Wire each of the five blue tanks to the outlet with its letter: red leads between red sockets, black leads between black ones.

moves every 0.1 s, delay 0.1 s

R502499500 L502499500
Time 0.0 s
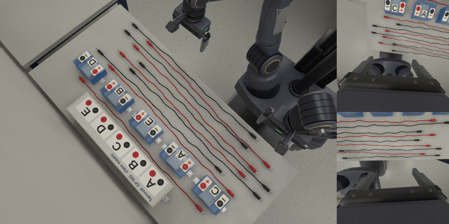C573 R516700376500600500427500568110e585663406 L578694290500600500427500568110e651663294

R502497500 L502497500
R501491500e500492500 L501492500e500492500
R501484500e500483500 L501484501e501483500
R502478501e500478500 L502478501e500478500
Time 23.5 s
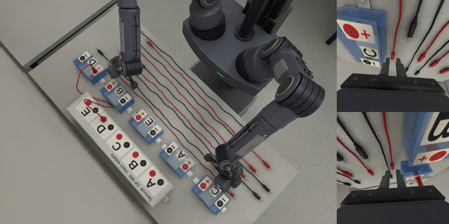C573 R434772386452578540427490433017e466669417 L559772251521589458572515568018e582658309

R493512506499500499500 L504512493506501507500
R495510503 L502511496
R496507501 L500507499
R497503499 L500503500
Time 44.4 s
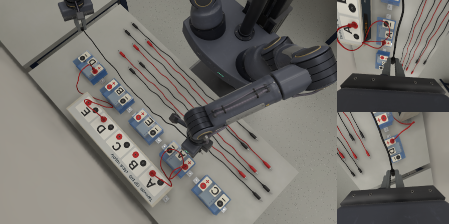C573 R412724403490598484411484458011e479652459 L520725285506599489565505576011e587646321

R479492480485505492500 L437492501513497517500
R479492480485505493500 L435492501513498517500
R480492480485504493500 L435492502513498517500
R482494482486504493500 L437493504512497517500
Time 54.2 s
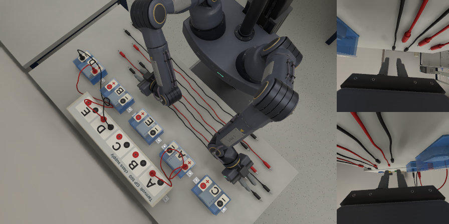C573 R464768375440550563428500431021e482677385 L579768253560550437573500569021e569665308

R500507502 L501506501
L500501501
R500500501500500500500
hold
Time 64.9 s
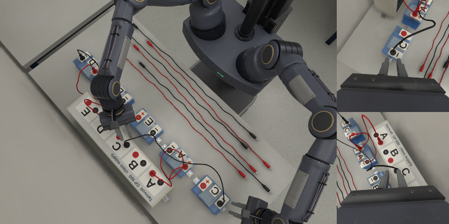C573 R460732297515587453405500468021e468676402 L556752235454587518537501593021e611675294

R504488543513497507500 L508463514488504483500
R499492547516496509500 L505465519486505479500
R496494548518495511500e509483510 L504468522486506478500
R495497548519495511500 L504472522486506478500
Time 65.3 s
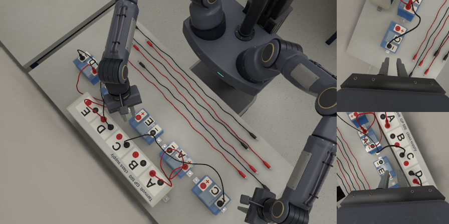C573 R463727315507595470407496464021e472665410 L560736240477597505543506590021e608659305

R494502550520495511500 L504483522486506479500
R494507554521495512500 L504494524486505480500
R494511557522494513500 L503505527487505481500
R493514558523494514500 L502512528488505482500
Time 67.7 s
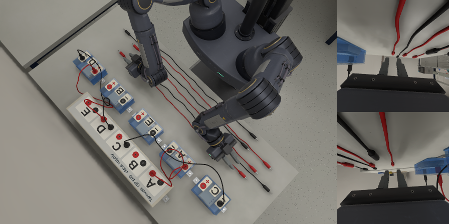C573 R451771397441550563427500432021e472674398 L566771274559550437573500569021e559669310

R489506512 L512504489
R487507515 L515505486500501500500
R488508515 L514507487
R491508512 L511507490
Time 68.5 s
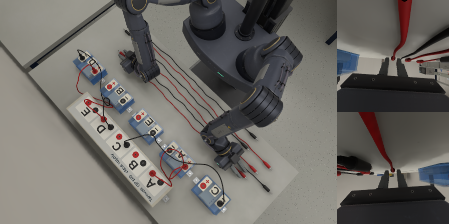C573 R443778405441550563427500432021e468677401 L574778266559550437573500568021e562673306

hold
hold
R501501501500500500478 L501501501500500500479
hold
hold
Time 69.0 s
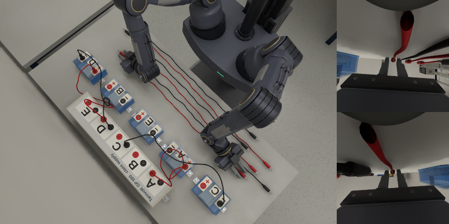C573 R443778406440550563427500431022e468678400 L574778266559550436573500568021e561674305

hold
hold
hold
hold
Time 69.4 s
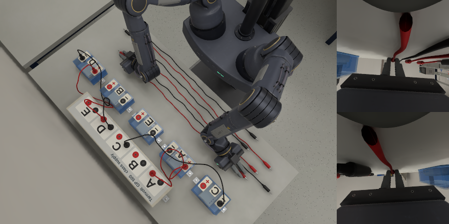C573 R443778406440550563427500431011e468679400 L574778266559550436573500568011e561674305

hold
R501495500 L501495501
R501488499499501499500 L500489502
R501477498498501499500 L497477503501500501500e512481506
R501468496496501498500 L492467503502500503500e519474509
R498460491491503496500 L486460502504499506500
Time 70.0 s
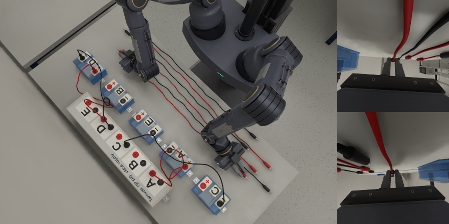C573 R443773405442551563427500432011e469674403 L573773266559551437573500568011e564669307

R493457487486505494500e509463541 L480456502507498509500
R489453483482506491500 L472452501510498512500
R486451481479507489500 L468451501512498514500
R486451480478508489500 L467452501512497514500
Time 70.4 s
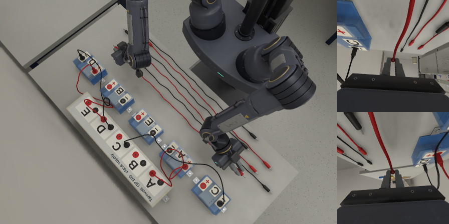C573 R440755399451568555422494438011e474657420 L564754267552564444572502570011e578653314

R486450478477508489500 L466450500512497515500
R487453478477507490500 L465453500512497515500
R487458477478507491500 L462459500512498515500
R486467475480507491500 L455468499513498515500
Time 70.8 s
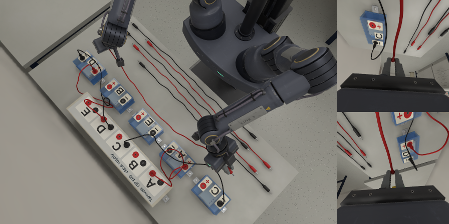C573 R434733389470590532414488450011e480648437 L549733267537584460568505573011e589646320

R486477473483506491500 L448478497513497516500
R486486470484505492500 L441486496513497516500
R486491470484505493500 L439491496513497517500
R487493470485505493500 L438492496513497517500
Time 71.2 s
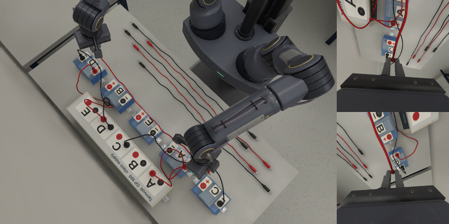C573 R428722377484598507408488462011e478650438 L526723266517596479564505577011e583650316

R488494471485505493500e483517495 L438492497514497517500
R494500475484505493500 L442497504513497517500
R501506480483506492500 L444501514513497518500
R511516487483506492500 L446506523513497518500
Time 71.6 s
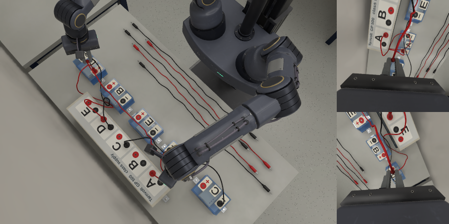C573 R423721364495599485405491472011e472656437 L499720265493600501559504581011e569664309

R519525493483506492500 L448513529513497518500
R522529496483505493500 L453517530513497517500
R521533497485504493500 L459519528512497514500
R515535499489503495500 L471520520508497510500
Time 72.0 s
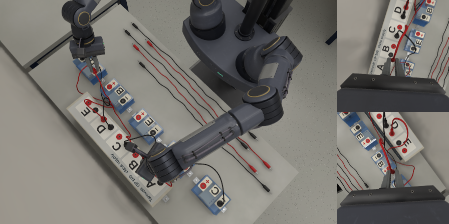C573 R429731360504592460402496482011e470657446 L476726277467592520555502584011e563672306

R510537500494502497500 L483521512505498507500e500514492
R506535500497501498500 L494521506e502512492
R503532500 L500521502
R501526501 L502519500
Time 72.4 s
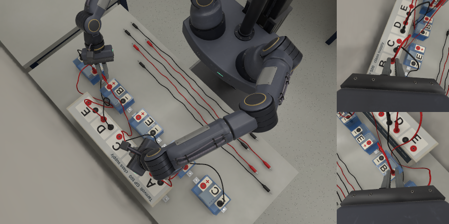C573 R434747359508586450401500486011e466663450 L466735283457586527553500585011e562678303

R501519501 L502516500
R501512500 L502512500
R501507500 L501507500
hold
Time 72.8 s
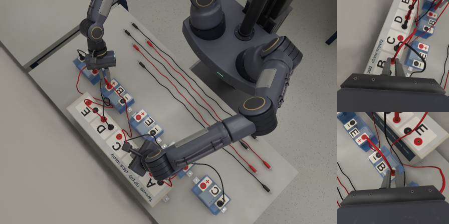C573 R433756359508586450401501486011e463667449 L466742283457586527553500585011e562680301

R501500501
L502499501
hold
hold
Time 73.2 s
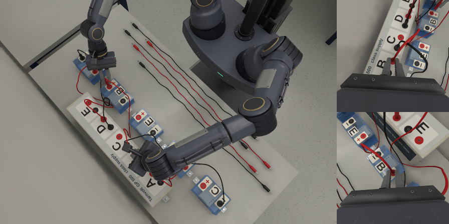C573 R434757359508586450401500486011e462667449 L466743283457586526553500585011e562680301

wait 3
R502499500 L502500500
hold
hold
R501499500
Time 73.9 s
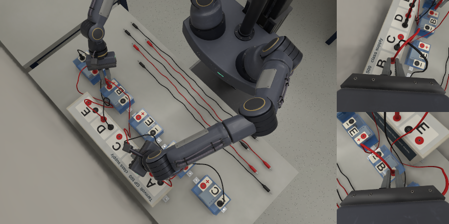C573 R434757359508586450401500486011e462667449 L467744283457586527553500585011e562681301

hold
R501500500 L501500501
R501503500 L501503500
R501504500500500501500 L501505500
R501505500 L501505500
R501504501 L502504501
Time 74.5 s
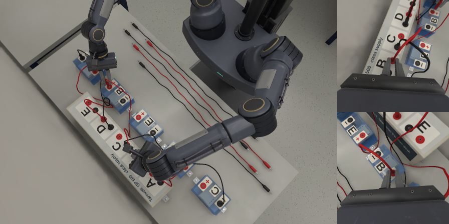C573 R434758359507586450401500486011e462668448 L467745283457586527553500585011e562681301

R501505501 L502505501
R501505501 L501505501
R501507500 L501505501
R501507499 L501506501
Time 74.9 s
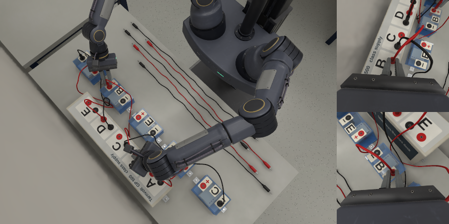C573 R434761359507586450401500486011e461669448 L467747283457586526553500585011e562682300

R501506499 L501508501
R501506499 L501509501
R501507499 L501509501
R501509499 L501511501
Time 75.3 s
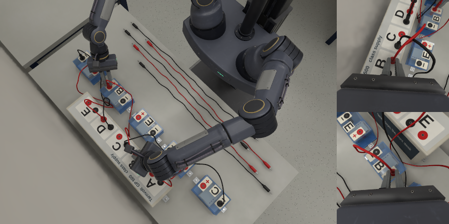C573 R434762359507586450401499486011e461670447 L467748283456586526552501585011e562682300

R501499500 L500499500
L501499500500500499500
hold
L501499500
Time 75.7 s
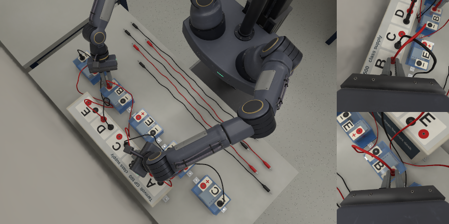C573 R434763359507587450401500486011e460670447 L467749283457586527553500585011e562683300

hold
hold
R501503500501500500500 L502508501499500499500
R502509500502500500500 L502516501498500498500
R502510501 L502518501
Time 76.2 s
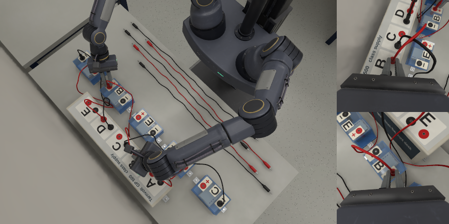C573 R434763359507587451401500486011e460670447 L467749283457586526552501585011e562682300

R501510501
hold
hold
R501506500501500500500 L501507500501501498500
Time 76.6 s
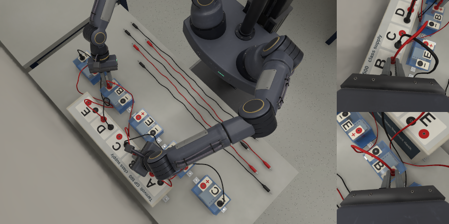C573 R434763359507587451401499486011e460671446 L467750283456586525552501585011e562683300

R501502500500500499510 L501502500501501499510
R501501500 L501501501
R501501500500500500500
hold
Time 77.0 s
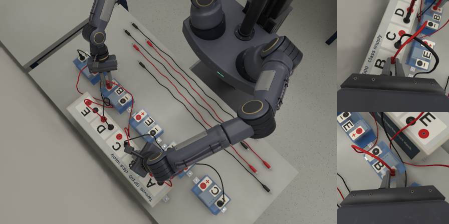C573 R434763359508586450401500486021e460671447 L467750283457586527553500585011e562684300

hold
hold
L501497501
R501495504 L501491500
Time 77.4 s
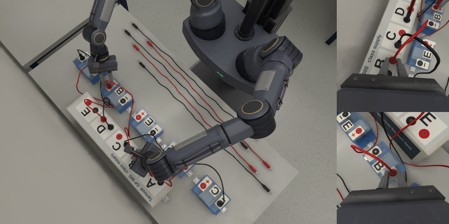C573 R434764359507586450401500486021e460671447 L467750283457586527553500585021e562683300

R500490508 L502483500
R499483514 L503471502
R499477518 L505463505
R499470521501500501500 L514464510
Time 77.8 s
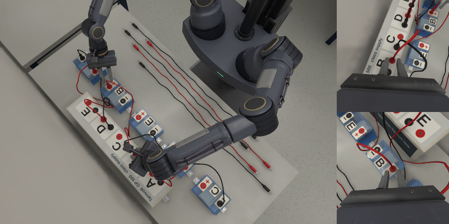C573 R433758363507586450401500486021e462668450 L467741283457586526553500585021e563680301

R502465521503499502500 L525470514498500498500
R508464517509496504500 L538479509495501493500
R514466513516495507500 L547487502492502489500
R518467508520493510500 L552492495489502487500
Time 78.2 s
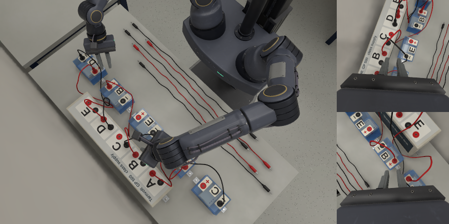C573 R435743372505591459402497482021e471658455 L480729287464591522554501584021e572667305

R521467507523492511500 L555493490487503485500
R523471507524492511500 L556494488487503483500
R523475506523493511500 L558497487487503482500
R523488506522493511500 L560504486486503482500
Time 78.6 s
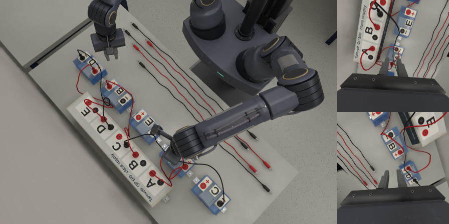C573 R444730375492599492406489468021e482647447 L504727283486599505557504582021e582655311

R524501506520493510500 L562509485485503481500
R526510505519494509500 L563512485484503480500
R525513505518494509500 L562513486484504481500
R526514505519493509500 L565514485484504480500
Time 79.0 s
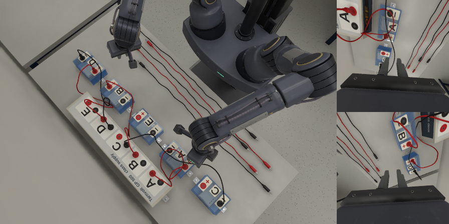C573 R455731377476595520411487456021e484645438 L531731276514597482563506578021e589648318

R526514505519494509500e495509466 L563514485484503481500
R525516505519494509500 L561516486484503481500e505498502
R524518505520494509500 L560518486484503480500
R524522505521493510500 L559522486484503480500
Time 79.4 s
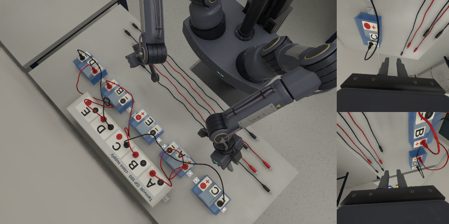C573 R465738379461581543418490444021e483648423 L559738270539582458568505573021e594644322

R523525504522492511500 L555525487485503481500
R520527505520493510500 L549527489486503483500
R516529504517495508500 L543529491488502485500
R509532505511497505500 L529531493492501490500
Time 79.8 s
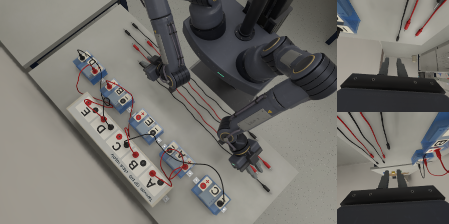C573 R475749381444557560426497433021e485659399 L582749264556558441572501569021e589648317

R503535505506498503500 L516534495496501495500
R499536506e494528481 L508535497
R497534505 L504533498
R497526504 L503525499e491523485
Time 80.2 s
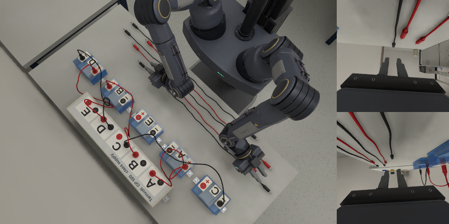C573 R476765382440549563427500431021e486672385 L589765261559550437573500568021e579660307

R499517503 L502517499e496517489
R500508502 L501507500
hold
hold
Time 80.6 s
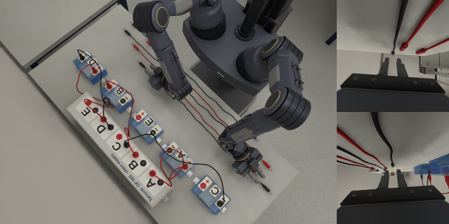C573 R475771383440549563427500431021e484678382 L590771260559550437573500568021e577667303

R500499501
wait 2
L499499501
R499500501
hold
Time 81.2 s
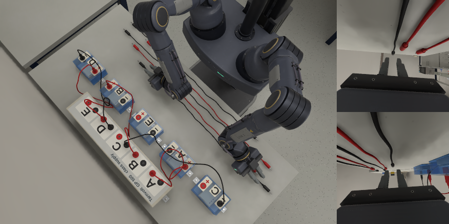C573 R475771383440550563427500431021e484678382 L589771260559550437573500568021e577666303

hold
R500499502
hold
R499500503 L502500500
R495502506 L505501496
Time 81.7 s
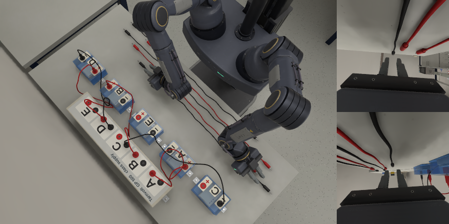C573 R474771383440550563427500431021e484678382 L589771260559550437573500568021e577666303

R491504511 L510503491499500500500
R487505515 L514505487499501500500
R485506516 L515506486
R487507515 L513506488
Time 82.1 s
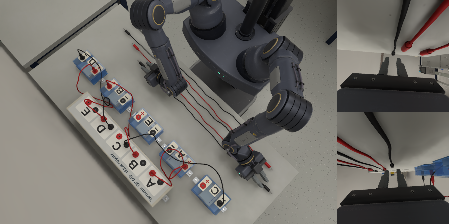C573 R470773388440550563427500431021e482678384 L594773256559550436573500568021e578668301

R491508511 L510508491
R496509507 L505509495
R498508504 L503507498
R498506503 L502506499
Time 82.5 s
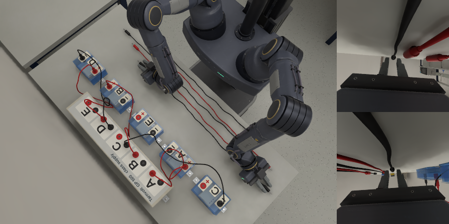C573 R466777392440550563427500431021e479679386 L597777252559550436573500568021e579671299

R499504502 L501504500
hold
hold
R500501501499500499479 L500500501500500500479
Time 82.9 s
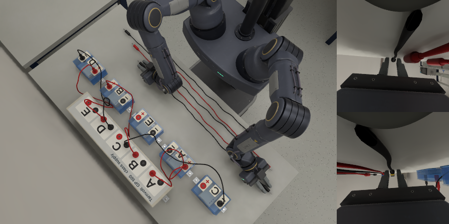C573 R466778392440549563427500431021e479681385 L598778251559550436574500568021e579673298

hold
hold
hold
hold
